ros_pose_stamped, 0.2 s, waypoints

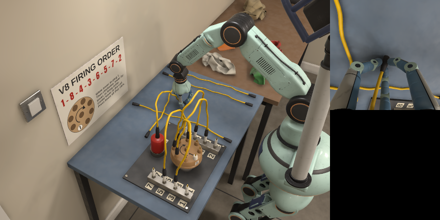R 519 -59 848, -8 -12 -99, -97 22 6, 15, tips 0 -16 146, 13 8 147, -14 8 147. Base. Camera -1 1006 1904, 37 -63 -69, -86 -52 1
pose: {position: {x: 0.5192, y: -0.0592, z: 0.8475}, orientation: {x: 0.626, y: -0.777, z: 0.021, w: 0.070}}
gripper: {position: 0.0154}
thumb: {thumb_x: 0.0000, thumb_y: -0.0161, thumb_z: 0.1464}
index: {index_x: 0.0133, index_y: 0.0075, index_z: 0.1469}
middle: {middle_x: -0.0136, middle_y: 0.0078, middle_z: 0.1468}
base: {forward: 0.0000, left: 0.0000, turn_left: 0.000}

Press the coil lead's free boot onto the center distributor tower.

gripper: {position: 0.0000}
thumb: {thumb_x: 0.0000, thumb_y: -0.0130, thumb_z: 0.1462}
index: {index_x: 0.0119, index_y: 0.0071, index_z: 0.1464}
middle: {middle_x: -0.0100, middle_y: 0.0059, middle_z: 0.1467}
base: {forward: -0.0001, left: 0.0001, turn_left: 0.000}
